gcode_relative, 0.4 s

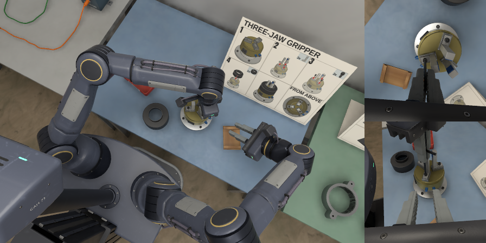R 376 -310 1089, 17 80 -57, 98 -20 0, 24. L 404 -183 1060, 0 0 -100, 76 65 0, 4. Base. Camera 120 -241 1915, 23 12 -96, 46 -89 0

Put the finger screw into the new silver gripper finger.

T2 G91 G1 X-0.7 Y0.1 Z6.0 A-0.1 B0.0 C5.1 S0.1
